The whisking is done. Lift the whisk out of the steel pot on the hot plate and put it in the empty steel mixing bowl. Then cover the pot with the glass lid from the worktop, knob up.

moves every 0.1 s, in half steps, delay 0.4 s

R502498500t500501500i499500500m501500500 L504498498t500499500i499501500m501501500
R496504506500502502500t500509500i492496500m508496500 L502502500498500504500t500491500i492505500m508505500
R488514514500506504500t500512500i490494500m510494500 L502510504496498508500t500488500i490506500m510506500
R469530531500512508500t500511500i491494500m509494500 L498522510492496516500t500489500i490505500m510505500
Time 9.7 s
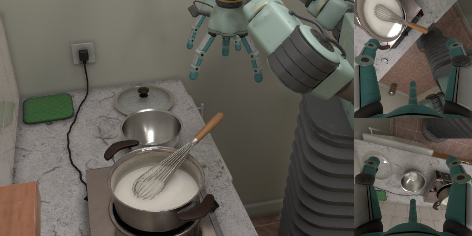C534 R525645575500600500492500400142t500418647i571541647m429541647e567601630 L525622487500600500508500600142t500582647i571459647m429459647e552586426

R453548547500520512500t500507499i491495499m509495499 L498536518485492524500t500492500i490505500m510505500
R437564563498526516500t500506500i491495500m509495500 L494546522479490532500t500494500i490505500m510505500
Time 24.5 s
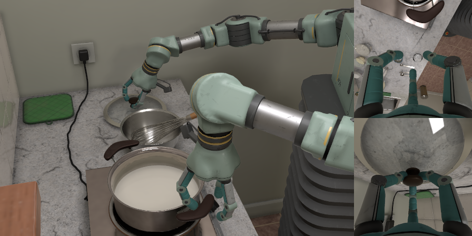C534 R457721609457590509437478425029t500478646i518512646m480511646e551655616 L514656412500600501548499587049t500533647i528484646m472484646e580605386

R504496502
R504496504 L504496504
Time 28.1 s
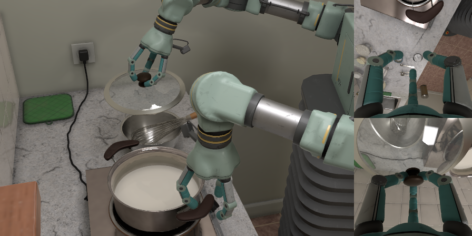C534 R473656534460590483493478403027t500479645i518512646m481512646e543617597 L514656413500600500549500587049t500533647i528484646m472484646e580605387

R525494379498472502500
R523496378500472502500t501508497m516492492
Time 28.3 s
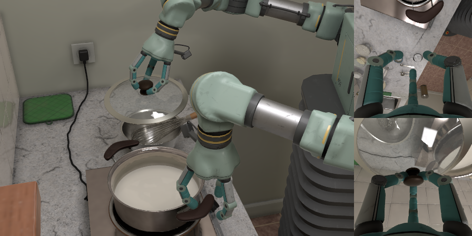C534 R475656522461590479502478402027t500479645i518512646m481512646e541617590 L514656413500600500549500587049t500533647i528484646m472484646e580605387

R525504377500476500500
R525512379500480500500
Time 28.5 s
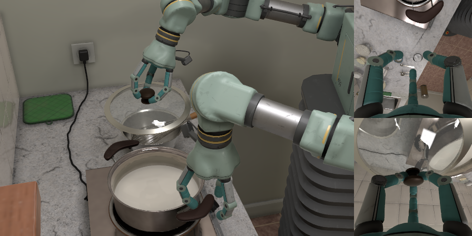C534 R477656511464590476511478403027t500479645i518512646m481512646e540617581 L514656413500600500549500587049t500533647i528484646m472484646e580605387

R524524387498486500500
R522530398500490502500
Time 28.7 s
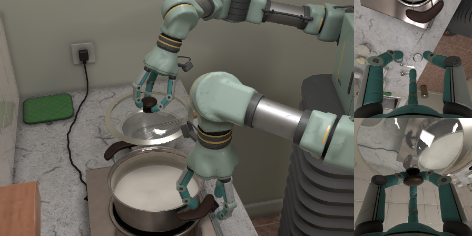C534 R479656499466590472519478404027t500479645i518512646m481512646e539617573 L514656413500600500549500587049t500533647i528484646m472484646e580605387

R520530424
R515522448
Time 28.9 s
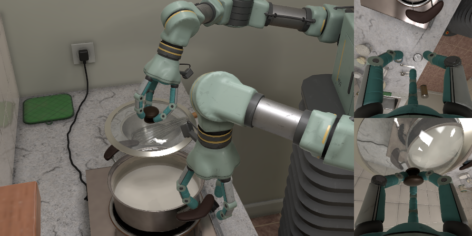C534 R481656488468590470527478406027t500479645i518512646m481512646e539617563 L514656413500600500549500587049t500533647i528484646m472484646e580605387

R511512476
R506502494498500500500
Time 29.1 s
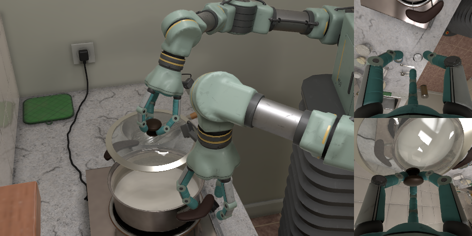C534 R483658477470590468532478408027t500479645i518512646m481512646e541618553 L514656413500600500549500587049t500533647i528484646m472484646e580605387

hold
hold
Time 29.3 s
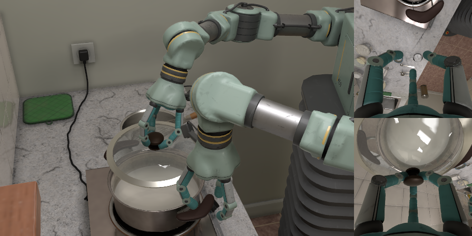C534 R484662468470590468534478408027t500479645i518512646m481512646e542620545 L514656413500600500549500587049t500533647i528484646m472484646e580605387

Rt501507498
hold
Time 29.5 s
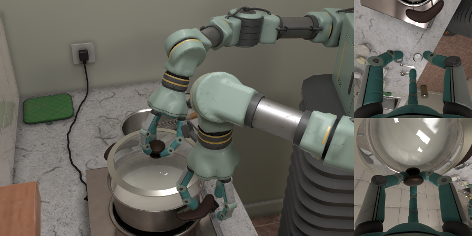C534 R485664465470590468534479408027t500479645i518512646m481512646e543621542 L514656413500600500549500587049t500533647i528484646m472484646e580605387

hold
R508494504
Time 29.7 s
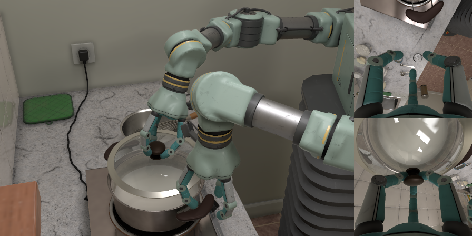C534 R485664465470590467534478408027t500479645i518512646m481512646e543621542 L514656413500600500549500587049t500533647i528484646m472484646e580605387

hold
hold
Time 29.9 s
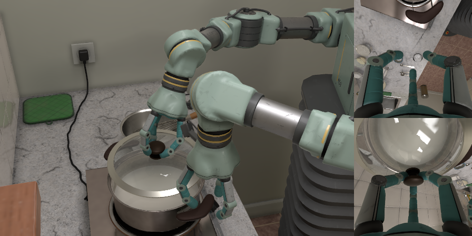C534 R485664465470590467534478409027t500479645i518512646m481512646e543621542 L514656413500600500549500587049t500533647i528484646m472484646e580605387

hold
hold
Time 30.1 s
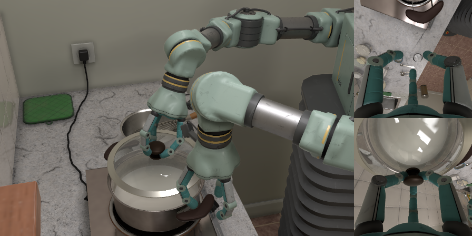C534 R485664465470590467534478409028t500479645i518511646m481512646e543621542 L514656413500600500549500587049t500533647i528484646m472484646e580605387

hold
R502512504496500498500
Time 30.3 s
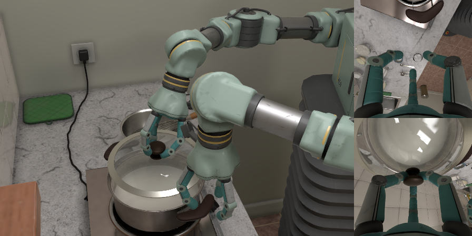C534 R485664465470590467534478409028t500479645i518511646m481512646e543621542 L514656413500600500549500587049t500533647i528484646m472484646e580605387

R500530504490500498500
R498546504488500496500
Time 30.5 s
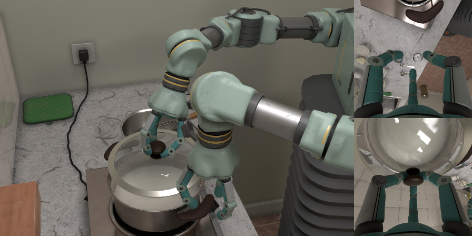C534 R485664465470590467534478409028t500479645i518511646m481512646e543621542 L514656413500600500549500587049t500533647i528484646m472484646e580605387

R498546504490500498500
R500538504494500498500
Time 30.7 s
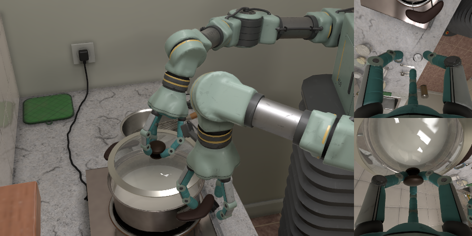C534 R485664465470590467534478409028t500479645i518511646m481512646e543621542 L514656413500600500549500587049t500533647i528484646m472484646e580605387

R504528504
hold
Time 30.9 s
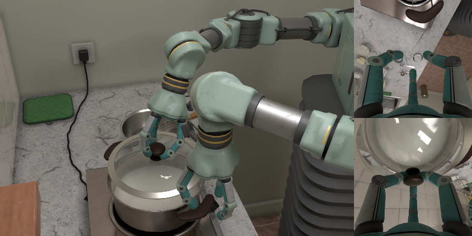C534 R485666465471589465534476409028t500479645i518511646m481512646e542623543 L514656413500600500549500587049t500533647i528484646m472484646e580605387

hold
hold
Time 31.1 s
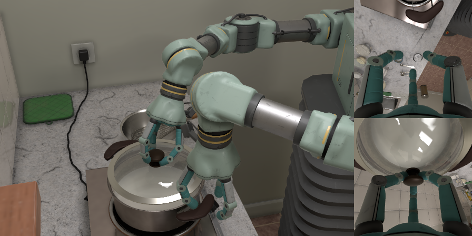C534 R484671465472588462533472410028t500479645i518511646m481512646e541627545 L514656413500600500549500587049t500533647i528484646m472484646e580605387

hold
hold
